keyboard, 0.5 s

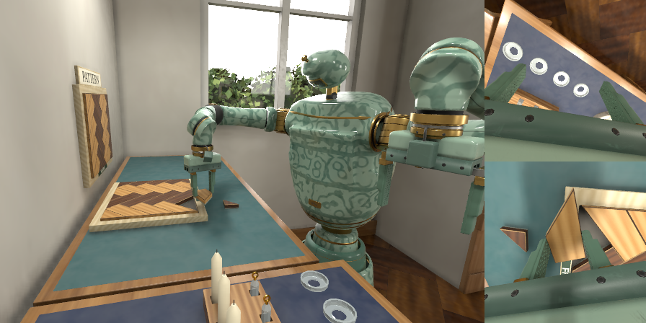R -120 298 841, 1 100 1, -84 2 -54, 48. L 289 165 399, 1 100 0, 59 0 -81, 110. Base. Camera 378, 1 23 97, 100 -3 0

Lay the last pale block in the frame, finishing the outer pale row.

R> a45 f15 w8 k1 q25 x10
